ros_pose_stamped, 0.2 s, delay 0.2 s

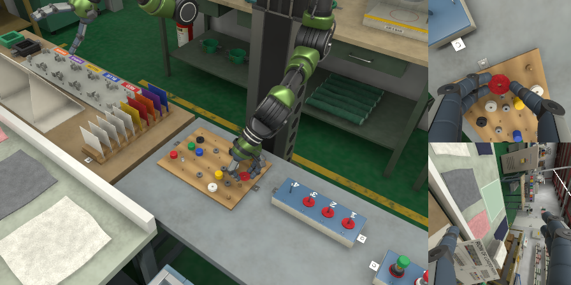R 649 -363 402, 87 -22 -44, 43 -11 90, 126, tips 0 -75 146, 12 74 147, -12 74 147. L 514 248 62, 1 0 -100, 88 -47 1, 28, tips 0 24 145, 12 -21 146, -12 -22 147. Base. Camera 1138 626 897, -56 -45 -69, -61 79 -1
right_pose: {position: {x: 0.6485, y: -0.3634, z: 0.4017}, orientation: {x: 0.668, y: 0.522, z: 0.326, w: 0.417}}
right_gripper: {position: 0.1261}
right_thumb: {thumb_x: 0.0000, thumb_y: -0.0748, thumb_z: 0.1456}
right_index: {index_x: 0.0115, index_y: 0.0737, index_z: 0.1467}
right_middle: {middle_x: -0.0115, middle_y: 0.0737, middle_z: 0.1467}
left_pose: {position: {x: 0.5145, y: 0.2476, z: 0.0623}, orientation: {x: 0.857, y: 0.515, z: 0.003, w: 0.002}}
left_gripper: {position: 0.0280}
left_thumb: {thumb_x: 0.0000, thumb_y: 0.0237, thumb_z: 0.1452}
left_index: {index_x: 0.0115, index_y: -0.0206, index_z: 0.1463}
left_middle: {middle_x: -0.0115, middle_y: -0.0222, middle_z: 0.1466}
base: {forward: 0.0000, left: 0.0000, turn_left: 0.000}

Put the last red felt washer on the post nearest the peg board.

right_pose: {position: {x: 0.6485, y: -0.3632, z: 0.4017}, orientation: {x: 0.668, y: 0.522, z: 0.326, w: 0.417}}
right_index: {index_x: 0.0115, index_y: 0.0736, index_z: 0.1468}
right_middle: {middle_x: -0.0115, middle_y: 0.0736, middle_z: 0.1468}
left_pose: {position: {x: 0.4819, y: 0.3324, z: 0.0957}, orientation: {x: 0.857, y: 0.515, z: 0.001, w: 0.001}}
left_gripper: {position: 0.0132}
left_thumb: {thumb_x: 0.0000, thumb_y: 0.0186, thumb_z: 0.1442}
left_index: {index_x: 0.0115, index_y: -0.0176, index_z: 0.1453}
left_middle: {middle_x: -0.0115, middle_y: -0.0172, middle_z: 0.1456}
